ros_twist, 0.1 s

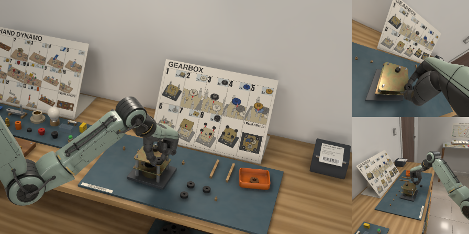R 478 -377 979, 1 0 -100, 83 -55 1, 8, tips 20 37 148, 21 76 150, 8 53 77, -13 50 69. Camera -777 -712 1944, 83 19 -53, 25 -97 4

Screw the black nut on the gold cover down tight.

twist: {linear: {x: 0.005, y: 0.002, z: 0.000}, angular: {x: 0.04, y: -0.06, z: -1.40}}
gripper: {position: 0.000}
thumb: {thumb_x: 0.000, thumb_y: 0.000, thumb_z: 0.000}
index: {index_x: 0.000, index_y: 0.000, index_z: 0.000}
middle: {middle_x: 0.000, middle_y: 0.000, middle_z: 0.000}
ring: {ring_x: 0.000, ring_y: 0.000, ring_z: 0.000}
